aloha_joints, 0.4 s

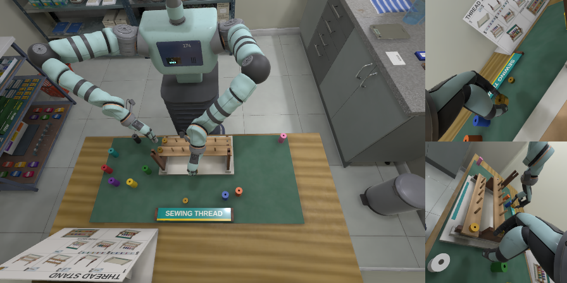R joints 95 76 -109 127 83 -27 22, 389 -159 154, 0 0 -100, 49 87 0, 20, tips 13 17 105, 13 62 105, 5 36 62. L joints 105 37 -118 94 68 -45 104, 547 56 130, 1 0 -100, -98 22 -1, 10, tips 12 -23 104, 13 -54 104, 5 -38 53. Torso joints 329. Base. Camera 830 178 913, -48 -5 -88, -1 100 -5
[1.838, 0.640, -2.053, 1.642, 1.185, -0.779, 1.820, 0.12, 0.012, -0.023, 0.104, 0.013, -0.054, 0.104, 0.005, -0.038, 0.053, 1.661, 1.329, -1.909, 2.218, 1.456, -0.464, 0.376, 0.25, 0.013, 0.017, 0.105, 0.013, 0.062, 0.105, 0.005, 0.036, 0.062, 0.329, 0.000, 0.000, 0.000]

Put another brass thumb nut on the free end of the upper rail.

[2.016, 0.899, -2.153, 1.926, 1.235, -0.447, 1.253, 0.00, 0.014, -0.040, 0.099, 0.015, -0.039, 0.099, 0.005, -0.038, 0.053, 1.661, 1.327, -1.910, 2.216, 1.455, -0.464, 0.377, 0.26, 0.013, 0.017, 0.105, 0.013, 0.062, 0.105, 0.005, 0.036, 0.062, 0.329, 0.000, 0.000, 0.000]
